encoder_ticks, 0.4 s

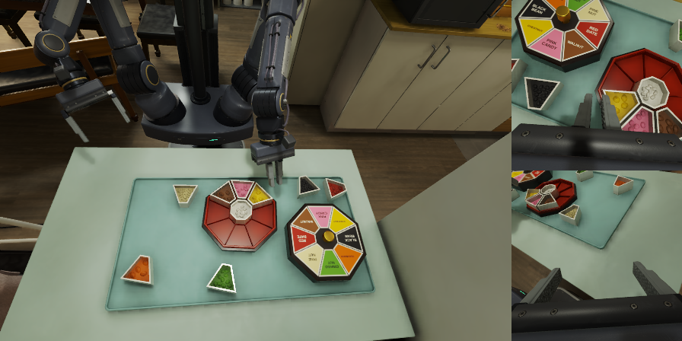R joints 9 -25 -8 130 25 46 111, 340 -231 912, 58 46 -68, 56 -82 -7, 110. L joints -51 12 -47 110 -39 35 45, 499 249 875, 53 16 -83, 29 -96 0, 14. Torso joints 320. Base. Camera 841 103 1479, -53 13 -84, 7 99 10
2152,1765,1960,3524,2331,2573,3308,110,1470,2185,1515,3305,1609,2450,2556,14,320,0,0,2048

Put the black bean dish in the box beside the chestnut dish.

2153,1765,1961,3524,2330,2572,3309,110,1720,2095,1572,3298,1941,2407,1871,14,320,0,0,2048
